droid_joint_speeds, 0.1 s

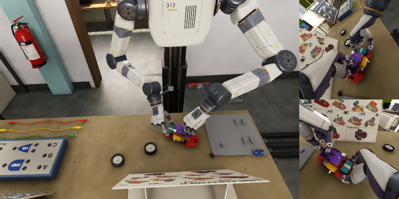R joints -15 24 -36 116 -15 -45 78, 381 -61 25, 17 51 -84, 96 -27 3, 33, tips 21 16 124, 16 83 125, 6 44 73, -10 40 65, -22 40 58. L joints 40 36 -73 107 50 -52 -3, 424 30 69, -2 3 -100, -38 93 3, 0, tips 6 -38 125, 25 -53 125, 7 -44 70, -9 -40 63, -21 -40 57. Torso joints 837. Base. Camera 932 -108 771, -72 -5 -70, -1 100 -7

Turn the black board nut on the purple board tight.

[0.00, 0.00, 0.00, 0.00, -0.01, 0.00, 0.00, 0.67, 0.000, 0.000, 0.000, 0.000, 0.000, 0.000, 0.000, 0.000, 0.000, 0.000, 0.000, 0.000, 0.000, 0.000, 0.000, 0.00, 0.01, 0.00, 0.01, 0.00, 0.00, 0.00, 0.96, 0.032, 0.025, -0.009, -0.022, -0.034, -0.009, 0.000, 0.000, 0.000, 0.000, 0.000, 0.000, 0.000, 0.000, 0.000, 0.000, 0.000, 0.000, 0.00]
